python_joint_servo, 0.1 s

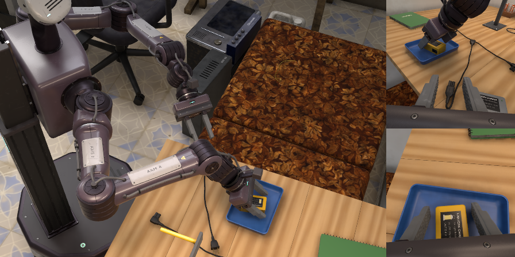R joints 78 117 -77 113 -58 -18 -55, 377 -642 27, 48 -43 -77, -67 -74 0, 65. L joints 79 -11 -80 81 -35 2 -105, 337 -392 97, -16 -90 -40, -98 17 0, 38. Torso joints 520. Camera -206 -1194 1386, 33 52 -79, 84 -54 0
right.servo_j([1.353, 2.050, -1.336, 1.971, -1.006, -0.321, -0.961])
right.gripper.move(0.065)
left.servo_j([1.381, -0.192, -1.400, 1.410, -0.606, 0.039, -1.827])
left.gripper.move(0.038)
torso.move(0.520)

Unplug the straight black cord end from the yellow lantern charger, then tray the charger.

right.servo_j([1.356, 2.054, -1.307, 1.977, -1.037, -0.311, -0.953])
